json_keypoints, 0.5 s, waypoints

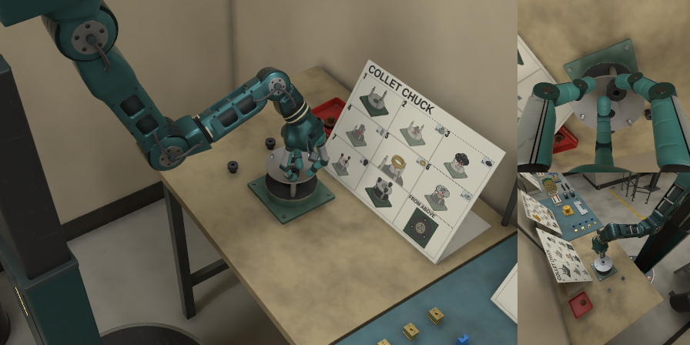R 487 -111 973, 0 -1 -100, -58 81 0, 25, tips 0 -20 152, 22 13 153, -14 8 151. Base. Camera -265 -998 2101, 41 58 -70, 81 -59 -1
{"arm": {"points": [487.6, -110.5, 1092.7, 500.3, -129.4, 972.8, 474.1, -93.0, 972.6], "thumb": [0.0, -19.9, 151.8], "index": [22.1, 12.8, 153.4], "middle": [-14.5, 8.4, 151.3]}, "base": [0.0, 0.0, 0.000]}

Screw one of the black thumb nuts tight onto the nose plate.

{"arm": {"points": [472.9, -81.9, 1092.4, 484.6, -98.4, 972.5, 461.8, -66.3, 972.3], "thumb": [0.0, -20.5, 152.0], "index": [12.1, 6.5, 149.5], "middle": [-16.8, 9.2, 151.6]}, "base": [-0.2, 0.0, 0.002]}
